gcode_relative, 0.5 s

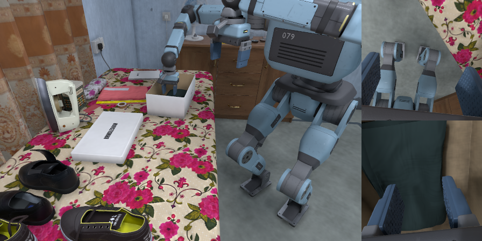R 471 -490 823, 0 0 -100, 61 -79 0, 49. L 599 -8 1138, 0 0 -100, 0 -100 0, 94. Camera 1152 438 1349, -54 -66 -53, -77 63 0

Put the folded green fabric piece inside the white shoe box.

T1 G91 G1 X1.9 Y16.6 Z8.5
T2 G91 G1 X0.0 Y-0.1 Z0.0
